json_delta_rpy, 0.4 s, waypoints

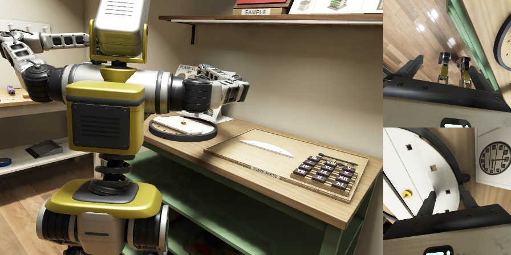R 564 -268 70, 0 0 -100, 74 -68 0, 56. L 360 163 171, 0 0 -100, 0 -100 0, 110. Base. Camera -744 -204 388, 96 -2 -29, 1 -100 8

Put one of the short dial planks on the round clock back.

{"right": {"position": {"x": 1.9, "y": 2.8, "z": -12.6}, "rotation": {"roll": 0.1, "pitch": -0.2, "yaw": 0.0}, "grip": 0.42}, "left": {"position": {"x": -0.1, "y": -0.2, "z": 0.1}}}
